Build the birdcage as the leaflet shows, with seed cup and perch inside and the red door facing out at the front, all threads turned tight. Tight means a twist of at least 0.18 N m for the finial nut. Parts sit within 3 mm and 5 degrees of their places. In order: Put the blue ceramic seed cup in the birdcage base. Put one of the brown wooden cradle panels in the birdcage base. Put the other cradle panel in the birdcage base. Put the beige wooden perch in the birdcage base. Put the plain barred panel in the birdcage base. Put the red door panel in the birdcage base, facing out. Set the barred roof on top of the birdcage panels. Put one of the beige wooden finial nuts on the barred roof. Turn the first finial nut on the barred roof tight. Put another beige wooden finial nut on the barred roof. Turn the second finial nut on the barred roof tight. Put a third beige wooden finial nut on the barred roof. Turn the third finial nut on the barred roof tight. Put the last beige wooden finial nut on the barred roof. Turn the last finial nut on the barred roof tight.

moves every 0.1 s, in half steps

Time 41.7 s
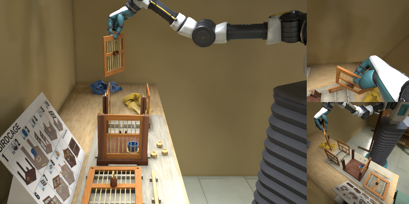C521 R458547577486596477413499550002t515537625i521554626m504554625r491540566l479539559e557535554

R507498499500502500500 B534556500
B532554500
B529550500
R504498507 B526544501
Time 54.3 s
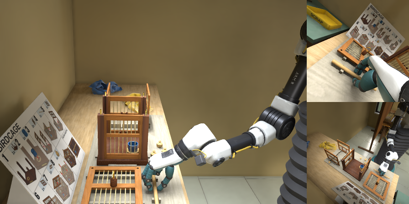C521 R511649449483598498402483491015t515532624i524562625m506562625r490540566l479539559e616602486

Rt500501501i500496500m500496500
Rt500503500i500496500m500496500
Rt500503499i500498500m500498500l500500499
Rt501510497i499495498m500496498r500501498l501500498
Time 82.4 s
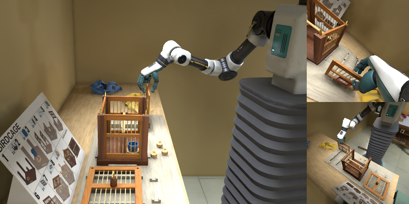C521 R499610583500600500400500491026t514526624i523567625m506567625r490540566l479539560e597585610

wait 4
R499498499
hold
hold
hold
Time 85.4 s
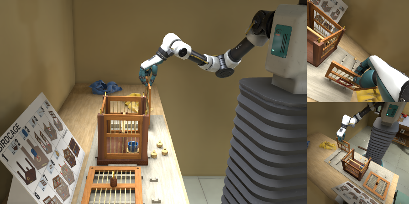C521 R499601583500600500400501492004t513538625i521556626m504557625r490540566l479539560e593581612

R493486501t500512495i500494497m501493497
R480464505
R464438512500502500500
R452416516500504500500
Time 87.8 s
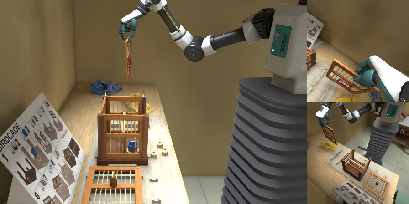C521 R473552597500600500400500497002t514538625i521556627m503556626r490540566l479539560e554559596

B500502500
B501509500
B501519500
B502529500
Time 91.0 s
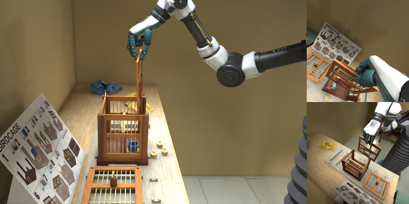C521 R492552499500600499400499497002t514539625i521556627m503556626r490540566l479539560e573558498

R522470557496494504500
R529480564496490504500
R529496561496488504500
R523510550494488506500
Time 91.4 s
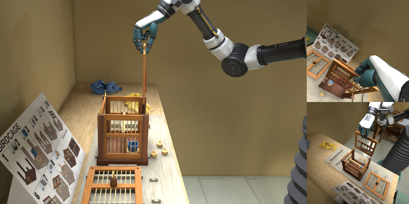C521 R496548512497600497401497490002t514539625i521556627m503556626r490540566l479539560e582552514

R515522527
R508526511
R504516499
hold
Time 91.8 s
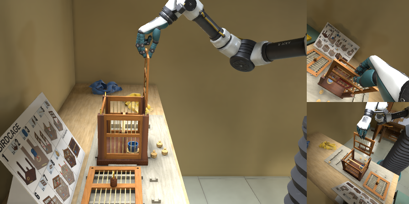C521 R498553516496600495401495487002t514539625i521556627m503556626r490540566l479539560e591550522

R500496497
hold
R501498499500498500500
hold
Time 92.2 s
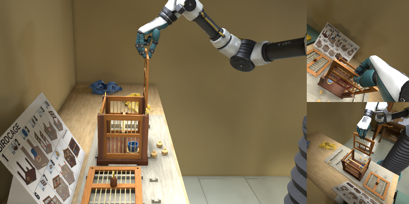C521 R497553516496600495401495487002t514539625i521556627m503556626r490540566l479539560e591550522

hold
hold
R504494499499500501500
R504496499
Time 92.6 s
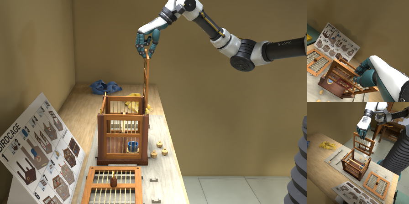C521 R498553516495600494401495487002t514539625i521556627m503556626r490540566l479539560e591550522

R504506499499500501500
R503516497
R501522499
R501522499
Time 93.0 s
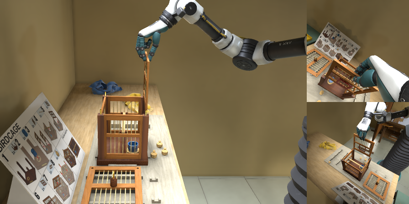C521 R498557516495600493401494487002t514539625i521556627m503556626r490540566l479539560e594550524

R503512497
hold
hold
hold
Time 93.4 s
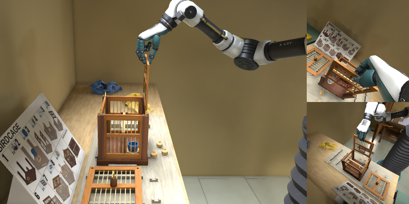C521 R498559516495600494401494487002t514539625i521556627m503556626r490540566l479539560e595550525

R500500497
R500504497
R501508496
R503508497
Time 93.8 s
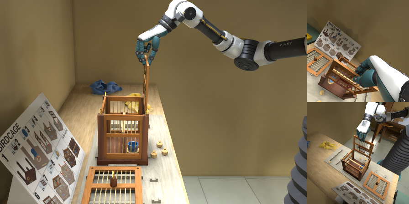C521 R498560515495600493401494487002t514539625i521556627m503556626r490540566l479539560e595551525

R503504497
hold
hold
R501524499
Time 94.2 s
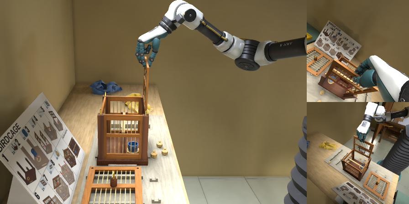C521 R498561515495600493401494487002t514539625i521556627m503556626r490540566l479539560e596551526

R501556499
R501584499
R501596499
R503604497
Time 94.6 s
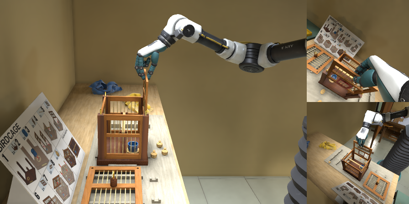C521 R497577516495600493401494487002t514539625i521556627m503556626r490540566l479539560e601554527

R503606497
R501602499
R500596497
R501574496
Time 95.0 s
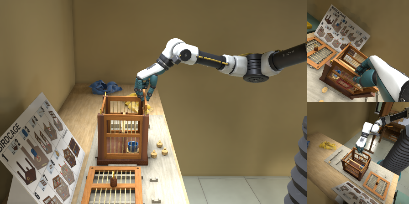C521 R497598516495600493401494487002t514539625i521556627m503556626r490540566l479539560e603564523

R503550497
R503522500
hold
R503498497t500501498i500498499m501498499
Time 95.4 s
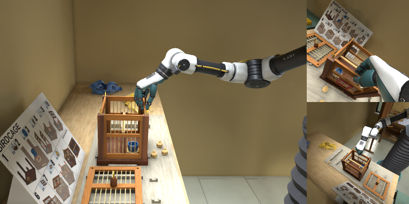C521 R498605516495600494401494487002t514539625i521556627m503556626r490540566l479539560e604567521

Rt500502497i500500499m501497498
Rt500501496i501500499m501496497
Rt500501499m500498499
Rt500501502i500500501m499500501
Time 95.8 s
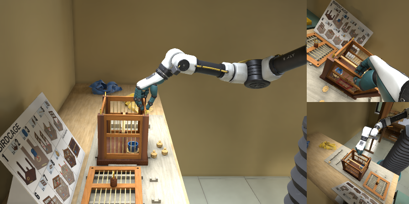C521 R497605516495600493401494487005t514537623i522557626m504555625r490540566l479539560e604567521

R503494497500498500500t500499502i499502501m499503501
Rt500497501i498504500m499505500
R501484499t501491499i499509499m500511499
R500464497t501485499i501515499m501515499
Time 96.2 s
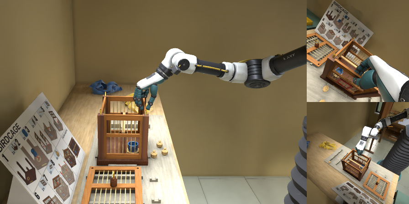C521 R498604516495600493401494486013t514533625i520561626m503561626r490540566l479539560e604567521

R496448487i502511500m502511500
R490448470t501493500i503506500m502505500
R482456450m502501500
R470468429499498501500
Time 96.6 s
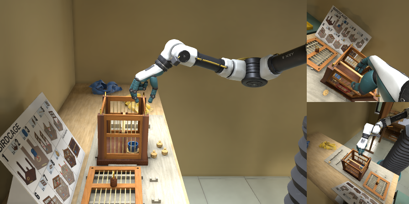C521 R496595511495600493401494486036t515521624i523572626m505572625r490540566l479539560e600567519

R460480413496496501500t500501500
R456492403
R459504401
R466518399i500499500
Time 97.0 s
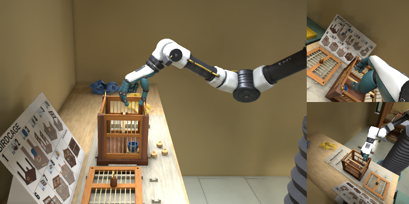C521 R487594492495599491401493484035t515522625i523572626m506572625r490540566l479539560e588576500

R472532399501500499500
R479544404503500497500
R481554409504502496500
R484560412504504496500
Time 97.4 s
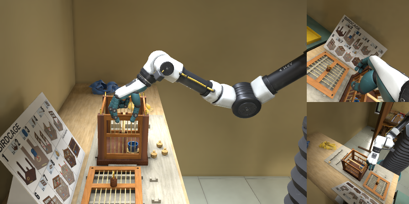C521 R482603473497600493401496485035t515522624i523571626m506572625r490540566l479539560e582582480

R485564414506504497500
R487568415506506497500
R487570421507506499500
R488572425507506499500
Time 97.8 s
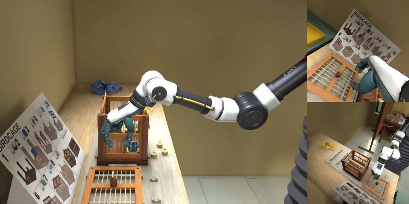C521 R478617456499600496401499488035t515522624i523571626m506572625r490540566l479539560e581584462

R492568438507506499500
R496554456506506500500
R499534476
hold
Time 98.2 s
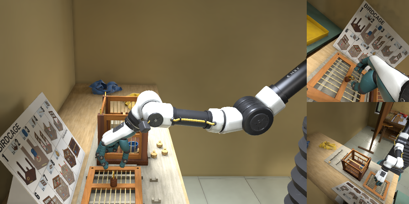C521 R477629447500600500400500491035t515522624i523571626m506572625r490540566l479539560e581583453

hold
R503496500
hold
hold
hold
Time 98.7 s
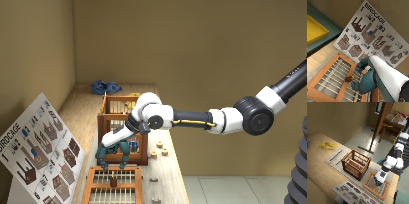C521 R477629447500600500400500491035t515522624i523571626m506572625r490540566l479539560e581583452

R501516499
R501536499
R504548499
R503546497
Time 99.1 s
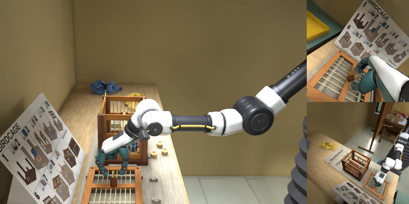C521 R477636447500600500400500491035t515522624i523571626m506572625r490540566l479539560e580583452

R503546497
R501538499
R503520500
R503506500
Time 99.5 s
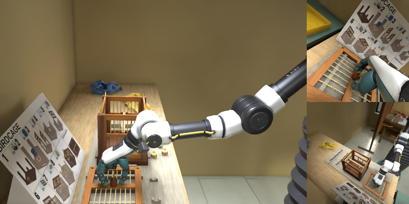C521 R477644447500600500400500491035t515522624i523571626m506572625r490540566l479539560e579582451

hold
R504496499501500499500
hold
hold
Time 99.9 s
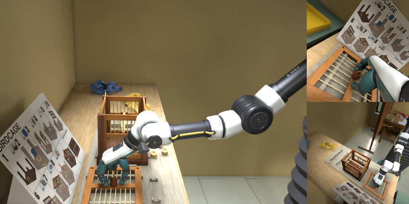C521 R477644447500600500400500491035t515522624i523571626m506572625r490540566l479539560e579582451

R501496499t501509500i498492500m498492501
R501496499
Ri498491500m498491500
Rm499493499
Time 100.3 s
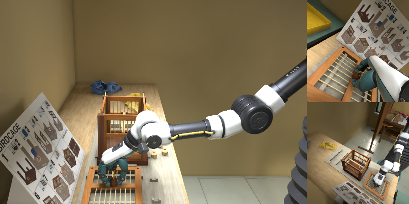C521 R477644447501600500400501491019t516529625i521564626m504564626r490540566l479539560e579581451

Rt500504499m500496499
Rt500506499i499495498
Rt500507499m500499500
Rt500508499i500495498m500498500
Rt500509498i500493497m500497499
Ri500492497m501496499
Rt500509497i500490497m501496498
hold
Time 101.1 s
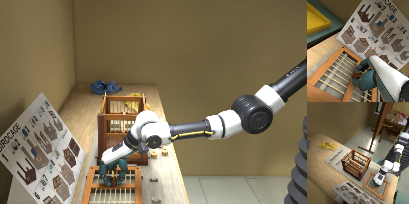C521 R477644447501600500400501491015t516531625i522561625m504560626r490540566l479539560e579581451

hold
R503482500
R504470499
R501464499
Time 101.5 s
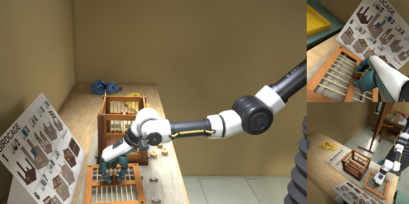C521 R477641447501600500400501492015t515530625i522560625m505559625r490540566l479539560e580582452

R503468497
R501476499
hold
R501494499
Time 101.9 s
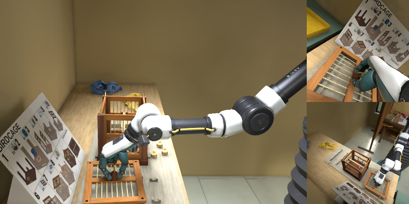C521 R477638447501600500400501491015t515530625i522560625m505559625r490540566l479539560e580583452

hold
hold
R500468500
R497438503
R496406507
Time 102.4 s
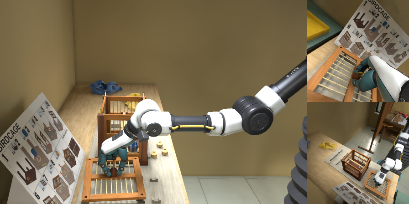C521 R476633447500600500400500492015t515530625i522560625m505559625r490540566l479539560e580582452

R497392508
R497382511
R496382516
R497384520
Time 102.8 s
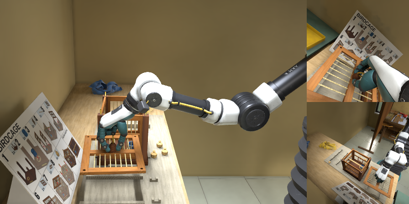C521 R475612450500600500400500491015t515530625i522560625m505559625r490540566l479539560e577580454

R497384525
R500392537
R499406551501502499500
R501426569
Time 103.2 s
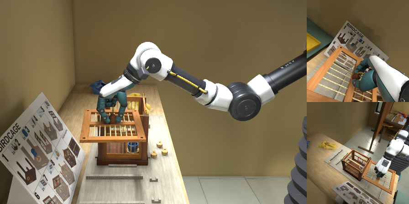C521 R474591457500600501400501492015t515530625i522560625m505559625r490540566l479539560e571573459

R500442583
R504464599499502499500
R504478608
R507490613499504499500
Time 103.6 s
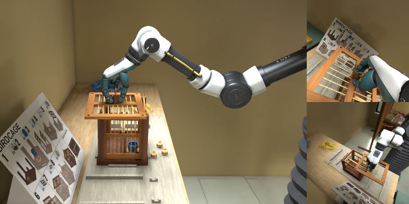C521 R474583477501600500400501493015t515530625i522560625m505559625r490540566l479539560e569568473

R509498612500504500500
R511502612500506500500
R513508610
R514510601500506500500
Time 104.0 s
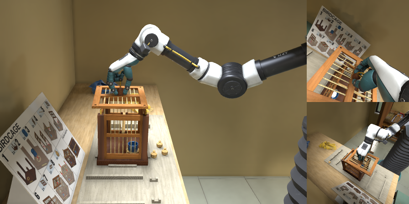C521 R475584500502600500400502496015t515530625i522560625m505559625r490540566l479539560e572565487

R513516588501506501500
R509522558
R508526531501502499500
R506516509
